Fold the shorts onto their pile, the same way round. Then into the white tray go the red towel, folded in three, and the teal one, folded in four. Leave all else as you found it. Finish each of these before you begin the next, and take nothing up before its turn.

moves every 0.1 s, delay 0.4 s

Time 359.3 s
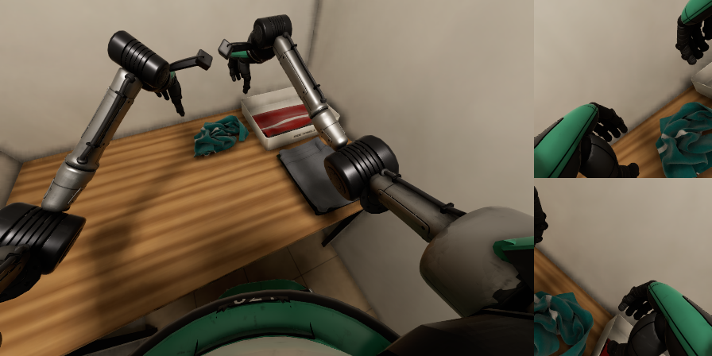C555 R478571397487597520446476581046t515516624i521577625m504577625r487578622l472580609e541560298 L438571369492597523536524410047t515484624i521422625m504422625r487422621l472420609e407570269 E493549

L493510511498500499500t501495500m500501500
L492514515498500499500t501488498i500506499m500503499r500504500l500504500
L491518518497500499500t500498500i500504500m500504500
L490520520497499499500t500494499i500504500m500503500r500503500l500503500
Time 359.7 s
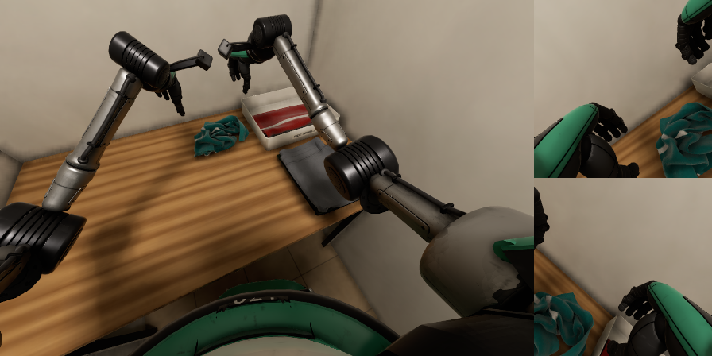C555 R478571397487597520446476581046t515516624i521577625m504577625r487578622l472580609e541560298 L437572370491597523536524410046t515483624i521422625m504422625r487422621l472420609e407570269 E493549

L490521519497499499500t499503501i500500501
L492523516497499499500t499500500
L493525514497499498500t500494499i500503499m500502499r500501500
L493526513497499498500t500499500i500502500m500501500
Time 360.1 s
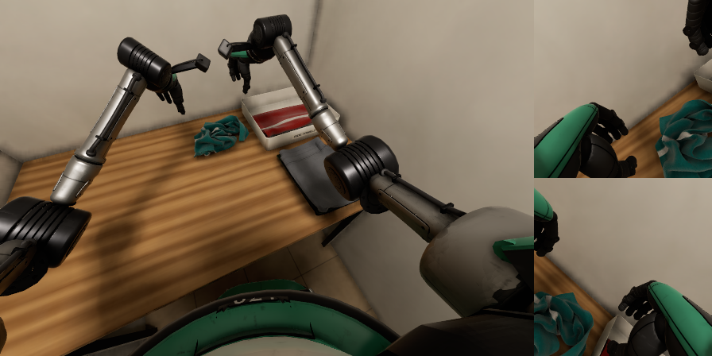C555 R478571397487597520446476581046t515516624i521577625m504577625r487578622l472580609e541560298 L434578377493598518536519409034t516476624i521428625m504427625r487427621l472425609e409569271 E493549

L493527511497498498500t500503500m500501500
L494528510496498498500t500505501m500501501
L495529508496498498500
L498529506497499499500
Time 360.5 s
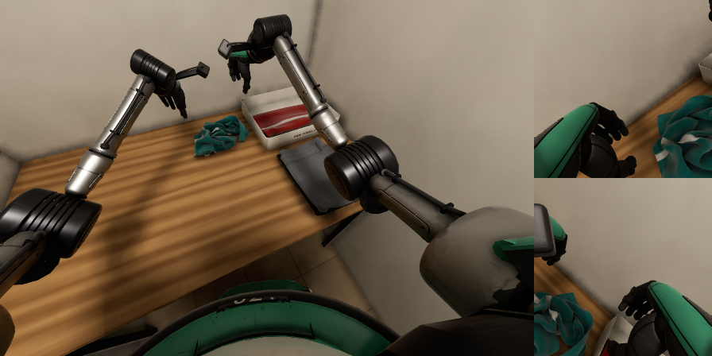C555 R478571397487597520446476581046t515516624i521577625m504577625r487578622l472580609e541560298 L430589385495599512538513408029t515473623i521430625m504428625r487428621l472426609e413568275 E493549

L501528503498499499500
L503526501500500499500
L504524499
L505520499501501499500
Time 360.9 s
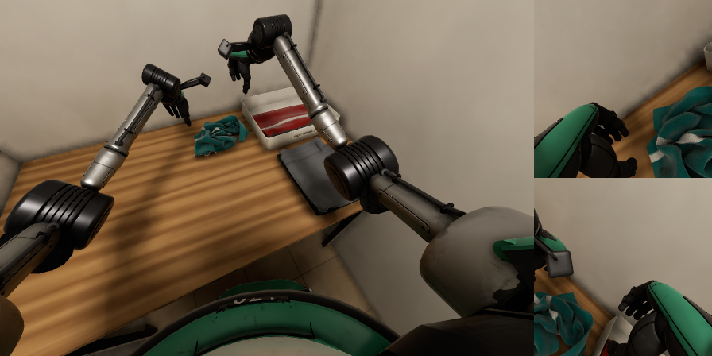C555 R478571397487597520446476581046t515516624i521577625m504577625r487578622l472580609e541560298 L428601390497600506541507409033t515477624i521429626m504429626r487429621l472426609e417566278 E493549

L505513499
L506507498
L506500498
hold
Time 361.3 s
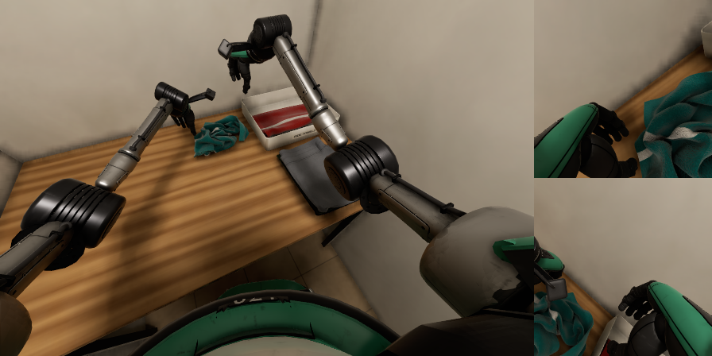C555 R478571397487597520446476581046t515516624i521577625m504577625r487578622l472580609e541560298 L429613392498600504541504409033t515477624i521429626m504429626r487429621l472426609e421567279 E493549

hold
hold
hold
hold
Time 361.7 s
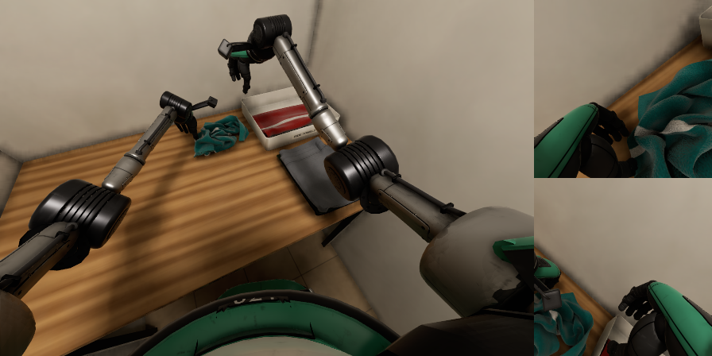C555 R478571397487597520446476581046t515516624i521577625m504577625r487578622l472580609e541560298 L428618392499600503541503409033t515477624i521429626m504429626r487429621l472426609e423568279 E493549

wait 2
L506492498
L506493499
L507495499
L508496500
L508497499
L509496499
L509496500
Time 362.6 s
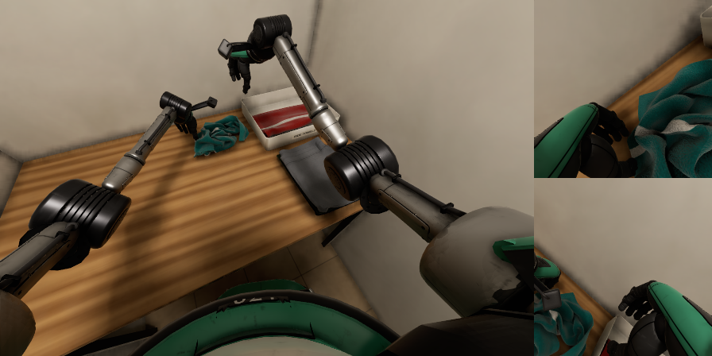C555 R478571397487597520446476581046t515516624i521577625m504577625r487578622l472580609e541560298 L428619392499600503542504409033t515477624i521429626m504429626r487429621l472426609e423568279 E493549

L509495500
L509492500
L509491499
hold
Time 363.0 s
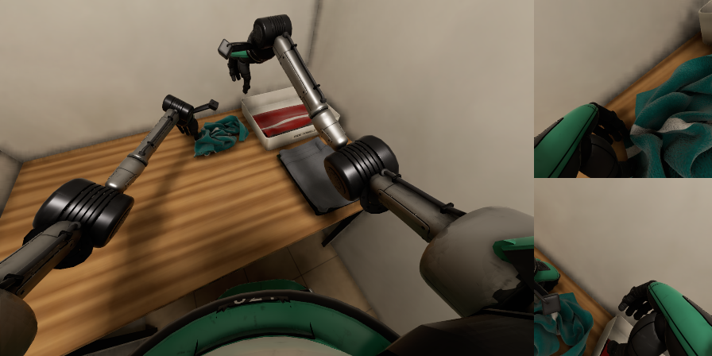C555 R478571397487597520446476581046t515516624i521577625m504577625r487578622l472580609e541560298 L429621392499600503542503409033t515477624i521429626m504429626r487429621l472426609e424568279 E493549

L509489499
hold
hold
hold
